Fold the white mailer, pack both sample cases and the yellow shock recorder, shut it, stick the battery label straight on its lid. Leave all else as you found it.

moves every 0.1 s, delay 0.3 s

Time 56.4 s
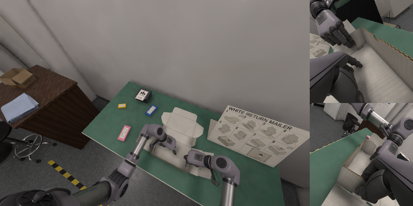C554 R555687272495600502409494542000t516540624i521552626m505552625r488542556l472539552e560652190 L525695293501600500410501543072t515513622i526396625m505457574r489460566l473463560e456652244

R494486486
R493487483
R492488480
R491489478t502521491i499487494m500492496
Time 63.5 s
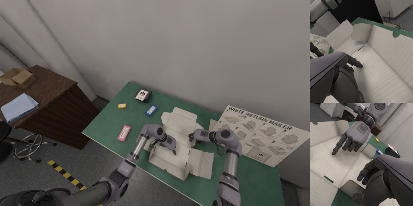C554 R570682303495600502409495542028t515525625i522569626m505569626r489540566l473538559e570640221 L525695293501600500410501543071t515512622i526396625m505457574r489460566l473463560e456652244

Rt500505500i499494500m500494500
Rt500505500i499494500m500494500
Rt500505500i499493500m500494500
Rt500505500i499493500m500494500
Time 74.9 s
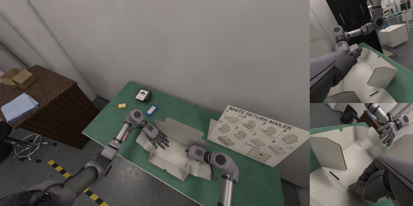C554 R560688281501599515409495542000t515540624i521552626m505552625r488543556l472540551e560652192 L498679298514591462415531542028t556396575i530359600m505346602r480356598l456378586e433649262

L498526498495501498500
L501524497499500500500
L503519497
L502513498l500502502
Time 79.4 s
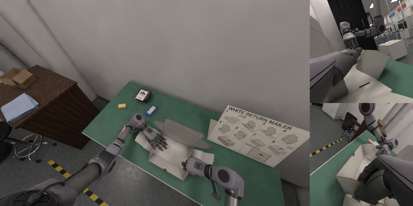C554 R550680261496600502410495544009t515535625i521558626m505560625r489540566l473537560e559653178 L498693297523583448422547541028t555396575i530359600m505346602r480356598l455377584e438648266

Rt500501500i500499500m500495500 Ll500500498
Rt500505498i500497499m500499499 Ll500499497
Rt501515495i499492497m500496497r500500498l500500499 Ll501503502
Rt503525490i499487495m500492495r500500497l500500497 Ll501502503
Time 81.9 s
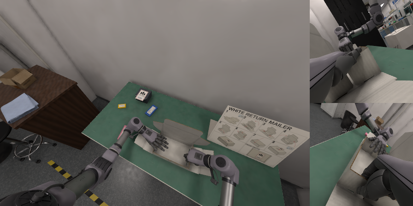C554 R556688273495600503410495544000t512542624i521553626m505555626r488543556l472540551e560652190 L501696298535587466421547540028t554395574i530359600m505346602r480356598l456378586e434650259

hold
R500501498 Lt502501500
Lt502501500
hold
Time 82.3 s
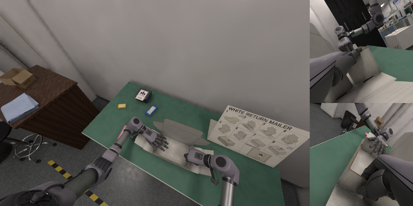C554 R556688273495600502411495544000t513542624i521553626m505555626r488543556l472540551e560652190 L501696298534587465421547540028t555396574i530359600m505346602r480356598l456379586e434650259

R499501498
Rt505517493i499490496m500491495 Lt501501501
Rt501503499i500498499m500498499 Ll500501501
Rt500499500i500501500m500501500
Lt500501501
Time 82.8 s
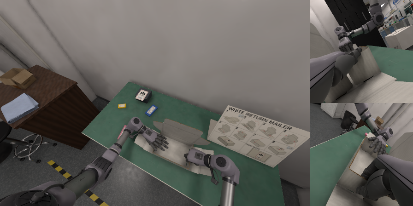C554 R556688273495600502410495544000t513542624i521553626m505555626r488543556l472540551e560652190 L501696298534587465421547540028t555396574i530359600m505346602r480356598l456379586e434650259

Rt501500500i500501500m500501500 Ll500502502
Rt501500500i500501500m500501500 Lt503501501
Rt501497500i500504500m500504500 Ll501502503
Rt501492499i501508499m500507499r500498504l500499503
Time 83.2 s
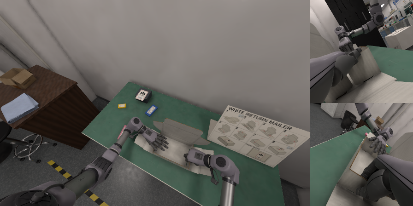C554 R556688273495600502410495544001t512540624i521555626m505557626r488543556l472540551e560652190 L501696298534587465421547540028t553396575i530359600m505346602r480356598l456378585e434650259

Rt502491499m500506499r500497506l501498505
Rt501494500i500504499m500502499r500498508l501498506 Lt503501500l500501502
Ri500501500l500499505
Rm500499500r500500504 Lt503501500
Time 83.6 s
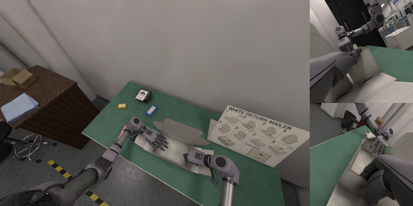C554 R556688273495600502410495544011t514535624i522560626m505562626r488542557l472539552e560652190 L501696298534587465421547540028t555396575i530359600m505346602r480356598l456378585e434650259

R501493500500499500500t501497500i500504500m500503500l500500502 Lt504502500l501503504
R504475502500496500500r500500502 Ll501504505
R510460502501495502500i500503500l500500501 Ll501505505
R522455496503495507500t500496500i500504500m500504500 Lt503501500l501505505
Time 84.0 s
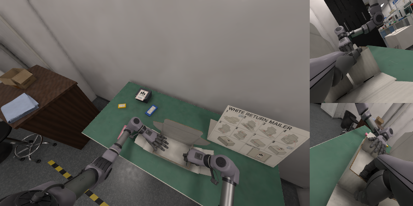C554 R556688273495600502410495544017t514531624i522562625m505563625r489540565l473538558e560652190 L501696298535587466421547540029t556396574i530359600m505346602r480356598l455376584e434650259

R532460488504497511500t500493500i501507500m500507500 Lt502501500
R540466483505498514500t500490500i501510500m500510500 Ll500500501
R544477481505499515500t500488500i501511500m500511500
R549491479506499516500t500488500i501511500m500511500 Lt501501501l500500501
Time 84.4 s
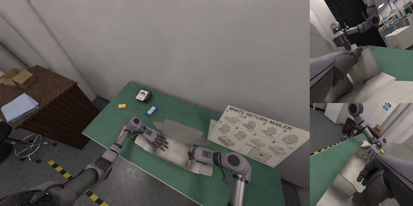C554 R562671273489599505408488538026t515527624i522567625m505567625r489540566l473538559e568650193 L501696298534587466421547540029t557396574i530359600m505346602r480356598l456380587e434650259

R552504477506500515500t500491500i501508500m500509500 Lt503501501l501503503
R552512477505501515500 Ll501504504
R547519479504500513500 Lt501500501l501505505
R534530484503500507500t500499500 Ll501505505
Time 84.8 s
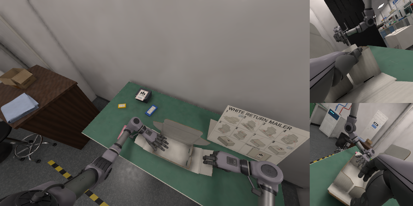C554 R580663266468594513413465534052t515513624i524581625m505581625r489540566l473538559e585642186 L501696298535587466421547540029t556397574i530359600m505346602r480356598l455377584e434650259

R520538490502500503500 Lt500500501l500501499
R504536496500500501500 Lt496499500l500500498
R490525503500500502500 Ll500499498
R476509508501500504500 Lt500501500l500500498
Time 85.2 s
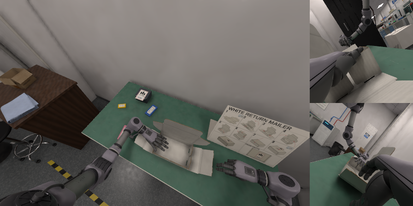C554 R597672259454587519419450532059t515510624i524584625m505584625r489540566l473538559e592636185 L501696298535588467422547541030t559398574i530359600m505346602r480356598l456380588e434650259

R466496511502500505500 Lt500500501i500499499l500501498
R461490514 Lt502501500l500500498
R459490516 Lt502500500i500498497l500502499
R459491516 Li500499498l500498496
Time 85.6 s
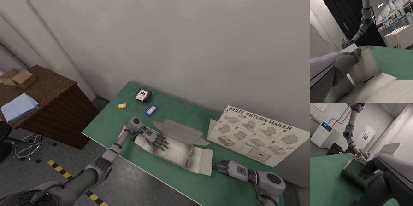C554 R591680261449584520422446531059t515510624i524584625m505584625r489540566l473538559e589639189 L501696298535588467422547541029t554396574i530359600m505346602r480356598l456378586e434650259

R459494515500500500500 Lt504502501l500500499
R463499514500500499500 Lt503502501i500500499l500500501
R466502513499500498500 Li500499499
R469504511498500497500i500501500 Lt504502501i500499499l500501503
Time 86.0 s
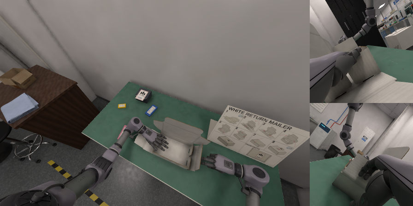C554 R574675268448583521423444531059t515510624i524584625m505584625r489540566l473538559e580644188 L501697298534587465421547539027t554395574i530359600m505346602r480356598l455377582e434650259

R471505510498500496500 Ll501502504
R470507510498500495500 Li500498498
R474507508498500494500t500504500i500497500m500499501 Lt504502500i500497497
R486506503498500494500t500507500m500498500 Ll501503504
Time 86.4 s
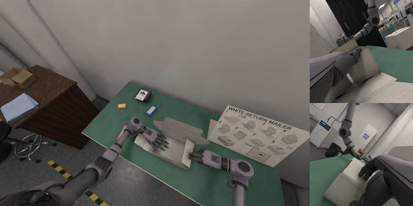C554 R561676274452585519421448531058t515510624i524583625m505582624r489540566l473538559e571648190 L501697298534587464421547539028t554396575i530359601m505346602r480356598l455376582e434650260

R497506499497499494500t501514499i499493500m500493500r500500497l500500498 Li500499498
R500506497497499495500t501511500i500496500m500495500 Lt503501500
R499506498498499495500t500507500r500500497l500500497 Lt505502500i500500499l500501502
R498507498498499495500 Li500500499
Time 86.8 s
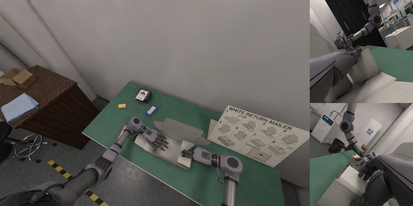C554 R553678277459590517417456533055t515512624i524581625m505583625r489540566l473538559e564651193 L501696298534587465421547539029t555396574i530358599m505346602r480356598l456377584e434650259

R499508498498499495500 Lt502501501
R499507498498499496500 Lt504502501i500499499l501503504
R499507497498499496500t501506500i500496500m500495500 Lt502501501i501496495l501504505
R500507497498499496500
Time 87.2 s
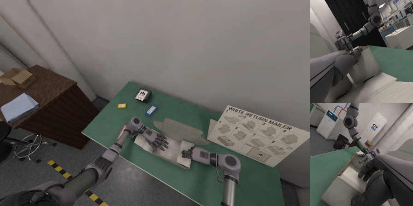C554 R554680277466593513413463533048t515516624i523579625m505580625r489540563l473538556e564651193 L501696298534587465421547540028t557397574i530361602m505346602r480356598l455376583e434650259

R500507497498499497500 Lt501501500
R500506498499498498500t501506499i500496500m500495499 Ll501503504
R501505497499498498500
R501505497t500506499i500496499m500495499 Lt501501501
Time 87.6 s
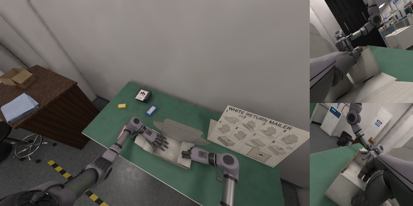C554 R554682276471595511411470533043t515519624i523577625m505578625r489540563l473538556e563651194 L501696298534587465421547540028t557396574i530360601m505346602r480356598l456378585e434650259

R501504497499499499500i500495499 Lt504502501l501502502
R501504497
R502503497500499500500 Ll501502502
R502503497
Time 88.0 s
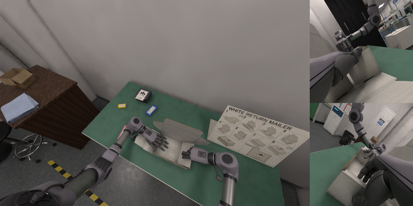C554 R554684276474596509409472531039t515521624i523575625m505575625r489540563l473538556e563651195 L501696298535587466421547540028t556397574i530360601m505346602r480356598l456378586e434650259

R502503497500499500500 Lt503501500
R502503497500498500500t500504500i500497500m500498500
R502502497 Lt501501500
R502502497t500504500i500496500m500497500
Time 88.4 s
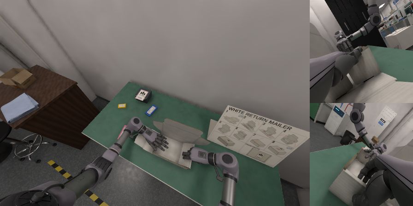C554 R555684276474596509409472530036t515522624i523573625m505573625r489540563l473538556e564651195 L501696298534587465421547540029t557397574i530360601m505346602r480356598l456379586e434650259

R503502497500499500500i500495499m500496499 Lt500501500
R503502497i500494499 Lt504502500
R503502497499499500500m500496499 Lt505502501
R503501497 Lt499499501l500501502
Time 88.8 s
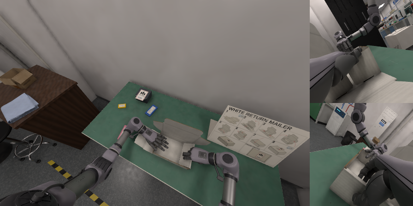C554 R556685276474596509408472529034t515525624i523574625m505573625r489540563l473538556e564650195 L501696298534587465421547540028t555396574i530360601m505346602r480356598l456379586e434650259

R503501497500499500500 Lt496499501
R504501496
Ll501502502
R504501497t500502500i500496500 Lt499500500l501503503
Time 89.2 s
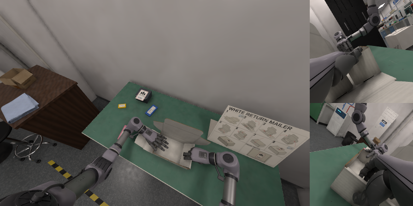C554 R556685275474596508408472528031t515526624i523573625m505572625r489540563l473538556e565650195 L501696298534587465421547540028t556396574i530360601m505346602r480356598l456377584e434650259

R504501498
Ll501503504
Rt500501499 Lt501500500l501502502
Ll501503502
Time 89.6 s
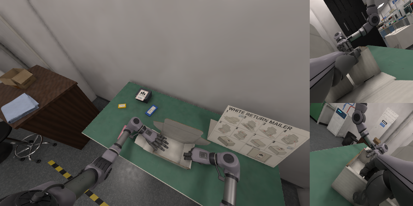C554 R557685275474596508408472527030t515528624i523573625m505572625r489540563l473538556e565650195 L501696298535588467421547540027t552395574i530360601m505346602r480356598l456377585e434650259

Rt500504499i499493499m500494499 Ll501502502
R501500498t500505499i499492499m500493499r500501499l500501500 L501501498500500500500t499500500l501502501
Rt500506499i499492499l500501499
Rt501507499i499492499m500493499r500501498 Ll500500499
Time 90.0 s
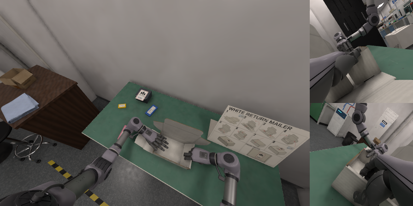C554 R557685275473596508408472527028t515529623i523573626m505572625r489540563l473538556e565650196 L501696298535588467422547541027t553395574i530360601m505346602r480356598l456378586e434650259

Rt501509498i499493498m500494498 L500502499t500500501l500499498
Rt501510497i499492498m500493498l500500499 Ll500498496
Rt501512497i499492498m500493498r500500499 Ll499497495
Rt502512496 Lt498499500l499496494
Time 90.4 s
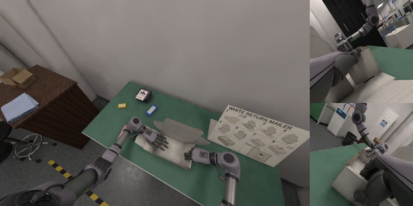C554 R557685275474596508408473527022t515531623i522569626m505567625r488541561l473539555e565650196 L501695298536587468422547541027t552396574i530360601m505346602r480356598l456381589e433650259

Rt502513496i499493498m500494498r500500499l500500499 Lt497499500l499496493
Rt502513496i499493498m500494498 Ll499496492
Rt502513496i499492498m500493498r500500499 Lt498500500l499496492
Rt502515495 Lt498500500l499496492
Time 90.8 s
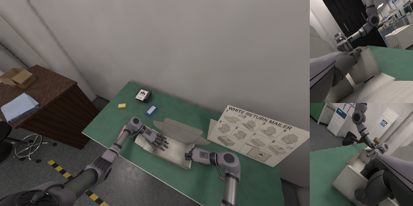C554 R557685275474596508408473527015t515535622i522565625m505564624r488541560l473539555e565650196 L501696298536587467422547541027t553396575i530360601m505346602r480356598l456379587e433650259

Rt502517494i499491498m500492497l500501499 Lt499500500l500499498
Rt502518494i499490498m500491497r500501499 Ll501502504
Rt503519493i499489497m500490496 Li500497496l501504507
Rt503521492i499488497r500501499l500500499
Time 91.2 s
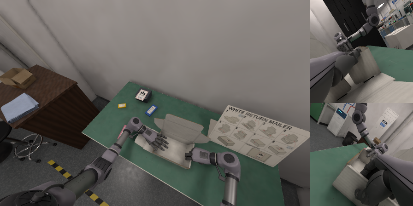C554 R557685275474596508408473527014t515535622i522565625m505563625r488541559l473539554e565650196 L501696298535587467422547541027t551395574i530360601m505346602r480356598l455374578e433650259

Rt503522491i499488496m500489495r500500499 Ll500501502
Rt503523490i499487496 Ll500501501
Rt503524490m500488495r500500499 Ll500501501
Rt504525489i499486495l500501499 Lt499499499
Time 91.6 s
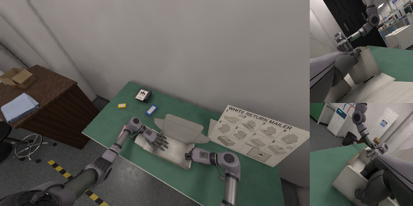C554 R557685275474596508408473527013t515535623i522564625m505562625r488542558l472539553e565650196 L501696298535587467422547541027t552395574i530360601m505346602r480356598l456378584e433650259

Ll500501502
hold
Lt499500500
Rt504526488m500488494r500501499 Ll500500501
hold
R500501500501500503500 Lt500500501
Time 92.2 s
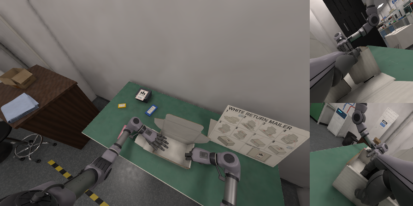C554 R557685275474596508408473527012t515535623i522564625m505562625r488542557l472540551e565650196 L501696298536587467422547541027t552395573i530360601m505346602r480356598l456378586e433650259

R501501500502500509500
R502501499504500515500
R502500499506500518500t503525489m500487494 Ll500499499
R502500499506500517500 Lt498500500
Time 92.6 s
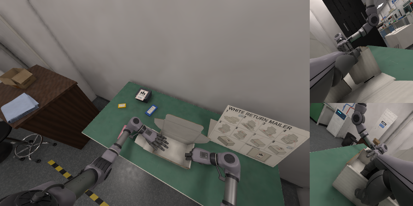C554 R557685275471595509409469527012t515536623i522564625m505562625r488543556l472540551e566650196 L501696298536588468422547541027t552395574i530360601m505346602r480356598l456379587e433650259

R501500500503500510500 Ll500499498
Lt498500500
Rt504521491i499485495m500486493 Lt499500500l500500499
Lt500500501l500499498
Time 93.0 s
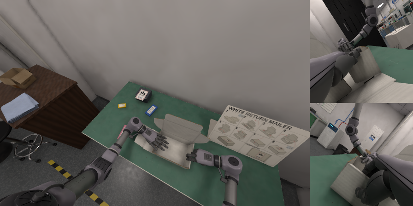C554 R558685275450586515418448524010t515538621i522564625m505563625r488543556l472540551e568649196 L501696298536587467422547541027t552395574i530360601m505346602r480356598l456378585e433650259

Lt501500500l500499497
Lt500499500l500499497
Ll500498496
Lt497499500l499498495
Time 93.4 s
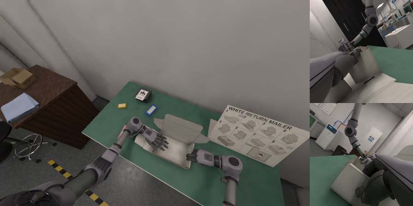C554 R558685275450585515418448524010t515538621i522564625m505562625r488543556l472540551e568649197 L501695298536587467422547541028t552395575i530360601m505346602r480356598l456379587e433650259

Lt498500500l499497494
Lt498500500l499497494
Lt501501500l499497494
Lt499500500l500500499
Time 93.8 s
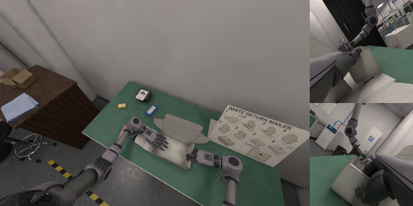C554 R558685275450585515418448524010t515538621i522564625m505562625r488543556l472540551e568649197 L501696298536587467422547541027t552395574i530360601m505346602r480356598l456377585e433650259

R499500501499500498500t503516494i499488496m500489494 L500502499t498499500l500501503
R498501501497500491500t502512496i499490497m500491496 L500504499l501502505
R496502501496500485500t502510497i500492497m500492496 L500505499t497499500
R496503500495500482500t502508498i500494498m500494497 L499507499t498500501l500501502
